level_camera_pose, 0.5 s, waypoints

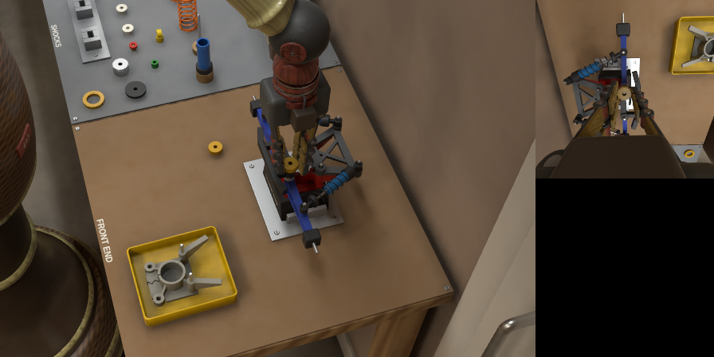R 60 1046 777, 0 100 -1, -94 0 -33, 22. Camera 1191, 2 82 58, 100 -2 0
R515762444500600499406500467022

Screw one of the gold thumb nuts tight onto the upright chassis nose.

R515761444500600499406500535013
